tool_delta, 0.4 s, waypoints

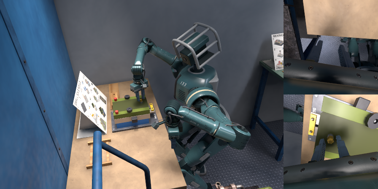R -77 855 1242, 1 100 -1, -78 0 -62, 29. L 84 834 814, 0 100 0, 0 0 100, 42. Base. Camera 1818, -5 55 83, 100 8 0

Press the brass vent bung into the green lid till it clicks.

R511484444500500500500 L500500500 B500500500
